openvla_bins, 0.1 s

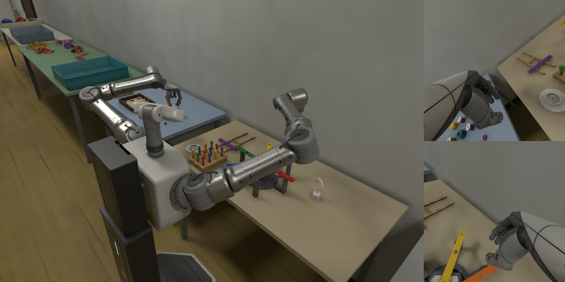R 384 -46 1432, -23 86 46, 62 -23 75, 28, tips 15 29 134, 26 73 135, 7 73 135, -11 43 71. L -227 -221 1716, 1 85 52, -79 32 -52, 28, tips 15 -28 134, 26 -73 136, 7 -73 135, -11 -43 71. Base. Camera 952, -1 -85 -52

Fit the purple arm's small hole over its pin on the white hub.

109 116 147 126 132 126 69 128 128 128 128 128 128 128 128 128 128 128 128 128 128 128 128 128 128 70 128 128 128 128 128 128 128 128 128 128 128 128 128 128 128
